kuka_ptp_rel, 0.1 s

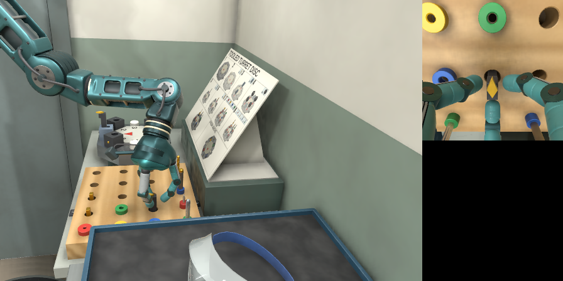R joints 5 33 58 -39 -99 -80, 533 -107 928, 0 0 -100, 31 95 0, 27, tips 0 -22 152, 19 11 153, -19 11 152. Torso joints 822. Base. Camera 636 -767 1387, 3 91 -42, 100 0 6

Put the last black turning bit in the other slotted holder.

GRIP(19.0)
SET_thumb({thumb_x 0.0, thumb_y 2.0, thumb_z 0.0})
SET_index({index_x -2.0, index_y -1.0, index_z 0.0})
SET_middle({middle_x 2.0, middle_y -1.0, middle_z 0.0})
